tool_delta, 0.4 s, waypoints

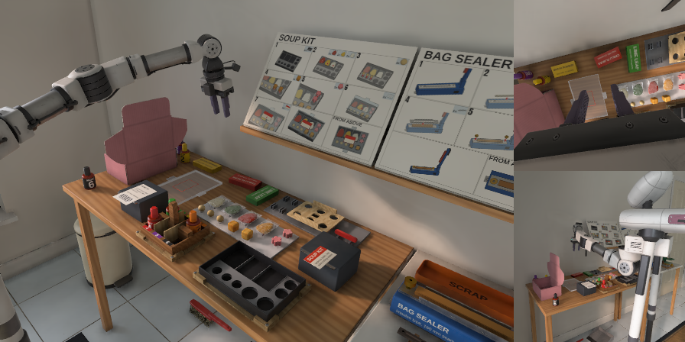R -110 363 1194, 15 98 15, 75 -1 -66, 42. Base. Camera 660, 1 44 90, 100 -3 0

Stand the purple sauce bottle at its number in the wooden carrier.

R500498501500500500500 B535545499
